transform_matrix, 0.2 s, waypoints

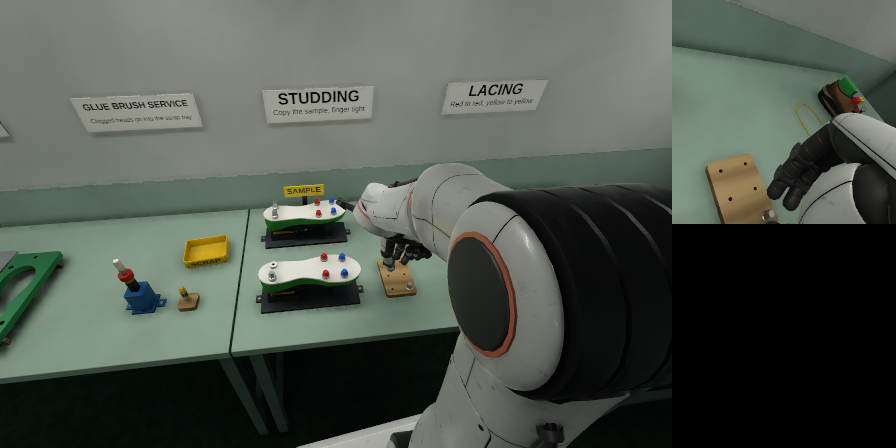R 522 -140 141, -1 1 -100, 53 -85 -2, 22, tips 21 45 176, 33 88 179, 9 88 178, -14 57 94, -30 56 85. Base. Camera 22 138 761, 73 -17 -67, -22 -97 0
matrix: 0.850 0.526 -0.014 0.522 0.526 -0.850 0.015 -0.140 -0.004 -0.020 -1.000 0.141; gripper: 0.022; thumb: 0.021 0.045 0.176; index: 0.033 0.088 0.179; middle: 0.009 0.088 0.178; ring: -0.014 0.057 0.094; little: -0.030 0.056 0.085
base: 0.000 0.000 0.000

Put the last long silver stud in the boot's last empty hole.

matrix: 0.712 0.702 -0.001 0.517 0.702 -0.712 0.000 -0.181 0.000 -0.001 -1.000 0.112; thumb: 0.021 0.044 0.176; index: 0.034 0.089 0.178; middle: 0.009 0.089 0.178
